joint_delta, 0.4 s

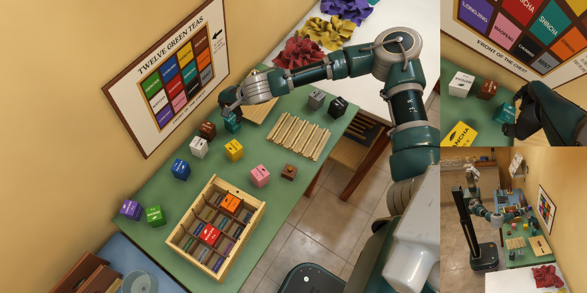R joints 111 61 -122 104 60 -55 69, 596 -292 104, 2 0 -100, 97 -25 2, 36, tips 15 12 124, 14 82 126, 7 43 74, -10 40 66, -21 39 60. Torso joints 626. Base. Camera 220 189 887, 36 -39 -85, -82 -57 -9

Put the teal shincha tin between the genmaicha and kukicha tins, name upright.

R478512498467508558442500t500500500i500500500m500500500r500500500l500501499 B500500500
